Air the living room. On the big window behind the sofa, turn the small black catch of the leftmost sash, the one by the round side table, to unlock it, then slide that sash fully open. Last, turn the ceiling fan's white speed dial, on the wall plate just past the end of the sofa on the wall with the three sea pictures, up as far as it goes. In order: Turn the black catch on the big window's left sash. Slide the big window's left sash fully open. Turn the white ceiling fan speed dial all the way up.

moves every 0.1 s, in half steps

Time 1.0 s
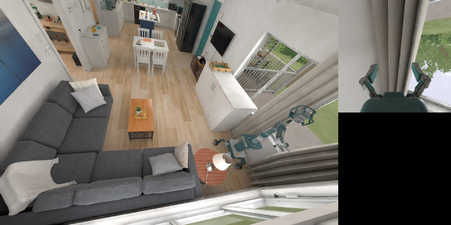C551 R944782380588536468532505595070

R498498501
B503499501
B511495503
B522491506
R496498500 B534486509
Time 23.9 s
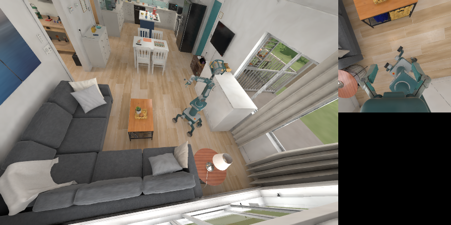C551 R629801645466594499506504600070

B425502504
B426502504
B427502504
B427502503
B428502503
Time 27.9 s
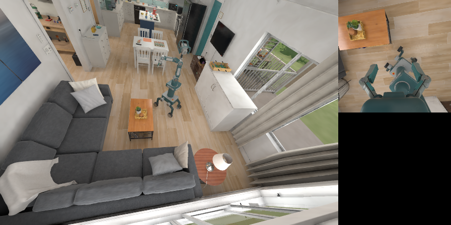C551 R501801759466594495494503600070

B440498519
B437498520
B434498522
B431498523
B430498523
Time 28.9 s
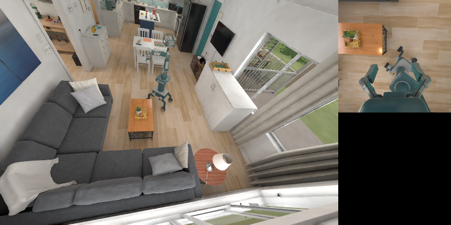C551 R442801783468594489477504597070

B428498524
B430498523
B433498521
B436498521
B439498520
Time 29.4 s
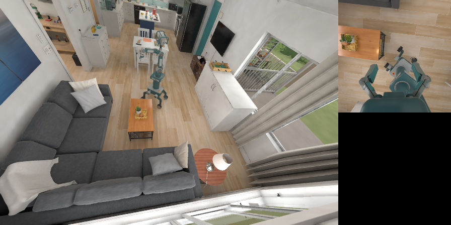C551 R412801791469594486469504595070

B443498519
B447498517
B453499515
B458499514
B463499513
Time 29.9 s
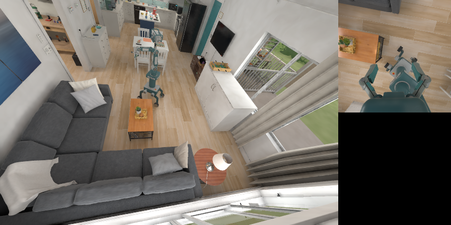C551 R390801795470594484463504593070

B468500510
B474500508
B481500506
B487500504
B494500502
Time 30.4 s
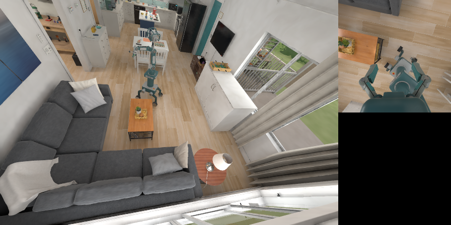C551 R381801796470594484461504592070

B497499501
B497499501
B492498501
B488497500
B484496500
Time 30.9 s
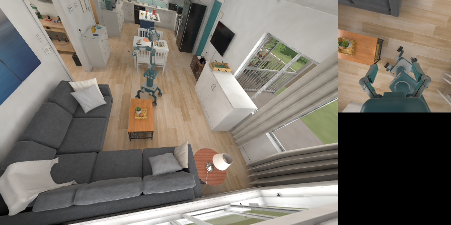C551 R377801797470594484461503592070

B480496501
B476495502
B472494502
B469493502
B465492502
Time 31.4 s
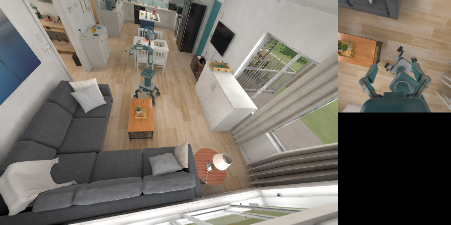C551 R363801797470594483460504592070

B462491503
B458491503
B455490503
B452489503
B450488503
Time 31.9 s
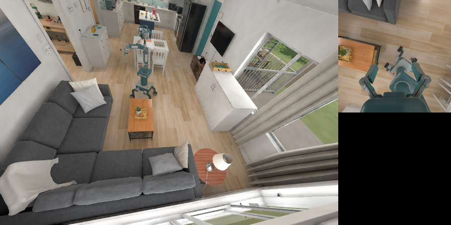C551 R339801799470594483459504591070

B446488504
B443487504
B441487504
B439486504
B436486504
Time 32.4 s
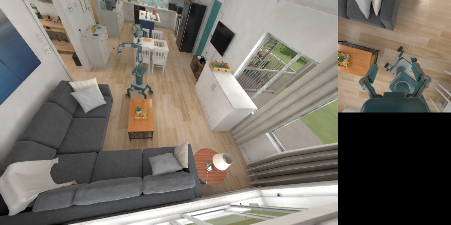C551 R308801800470594483458504591070

B434485504
B433485504
B432485505
B430484505
B428484505
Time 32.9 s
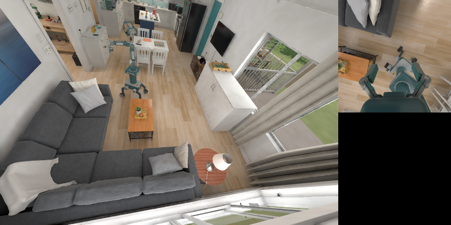C551 R271801801471594482456504590070

B427483505
B426483505
B426483505
B426484505
B426484504
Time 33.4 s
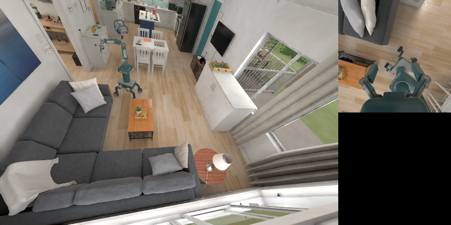C551 R230801801471594482455503589070

B426483504
B426483505
B427483505
B427483505
B428484505
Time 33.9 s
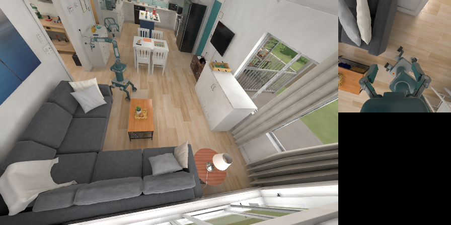C551 R190801801472594481453504588070

B429484505
B431484505
B432485504
B434485504
B435486504
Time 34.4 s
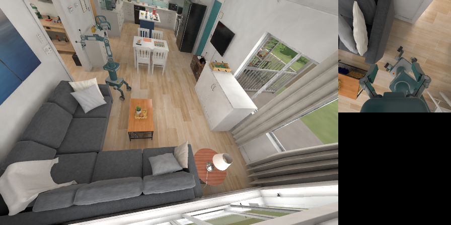C551 R154801800472594481451504587070

B437486504
B440486504
B443487504
B445488504
B447488504
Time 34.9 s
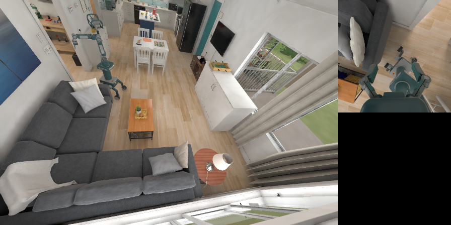C551 R122801798472594480450504587070

B451489503
B454489503
B457490503
B460491503
B464492502
